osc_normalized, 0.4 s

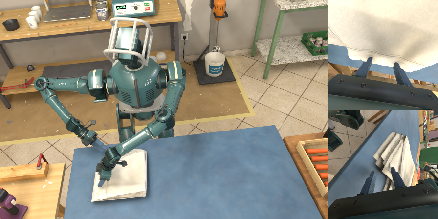R 286 -232 50, 41 68 -61, 31 53 79, 41. L 478 -234 55, 0 -47 -88, 100 1 0, 59. Base. Camera 1245 93 1289, -70 3 -72, 10 99 -6

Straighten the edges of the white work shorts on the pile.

[0.035, 0.030, -0.007, 0.000, 0.000, 0.000, 0.19, 0.000, 0.000, 0.000, 0.000, 0.000, 0.000, -0.08, 0.000, 0.000, 0.000]
